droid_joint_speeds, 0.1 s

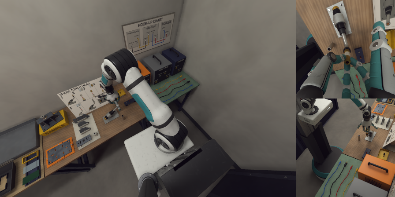R joints -19 44 98 0 38 88, 580 177 216, -1 -1 -100, 37 -93 0, 9, tips 0 -11 145, 100 -32 140, 13 10 146, -3 10 144, -89 -29 145. Torso joints 892. Base. Camera 6 154 1006, 49 -27 -83, -48 -88 0

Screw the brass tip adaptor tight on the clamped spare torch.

[0.00, 0.00, 0.00, 0.00, 0.00, 0.00, 0.94, 0.010, 0.000, 0.000, 0.000, 0.000, 0.000, 0.000, 0.000, 0.000, 0.000, 0.000, 0.000, 0.000, 0.000, 0.000, 0.000, 0.000, 0.000, 0.00]
